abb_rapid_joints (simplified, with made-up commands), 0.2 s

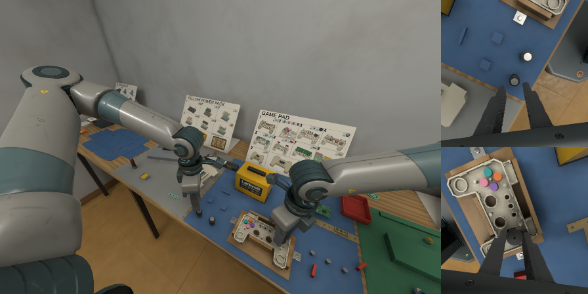R joints 105 23 -108 131 -88 72 -126, 417 -61 48, 0 0 -100, 78 -63 0, 29. L joints 121 49 -123 140 96 -69 20, 408 237 79, 0 0 -100, -90 -44 0, 31. Torso joints 603. Base. Camera 137 34 545, 77 31 -56, 38 -93 0
T_ROB_R: MoveAbsJ [104.6,23.3,-107.9,130.9,-87.7,72.5,-125.7], v10, fine, tool0;
T_ROB_R: g_MoveTo 28.9;
T_ROB_L: MoveAbsJ [120.9,49.3,-123.4,140.1,95.8,-69.4,20.0], v10, fine, tool0;
T_ROB_L: g_MoveTo 31.4;
Set_torso [603.3];
Set_base [0.0,0.0,0.0];

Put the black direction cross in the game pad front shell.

T_ROB_R: MoveAbsJ [104.0,23.1,-108.3,130.8,-88.6,72.3,-125.4], v30, fine, tool0;
T_ROB_R: g_MoveTo 26.7;
